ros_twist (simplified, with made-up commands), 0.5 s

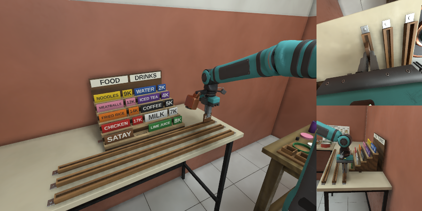R 608 48 48, 0 -1 -100, -96 -29 0, 7. Base. Camera -137 458 463, 91 -15 -40, -17 -99 -2

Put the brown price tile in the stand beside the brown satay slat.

twist: {linear: {x: -0.031, y: 0.214, z: 0.044}, angular: {x: 0.00, y: 0.00, z: 0.00}}
gripper: {position: 0.000}
cmd_vel: {linear: {x: 0.000, y: 0.000}, angular: {z: 0.000}}
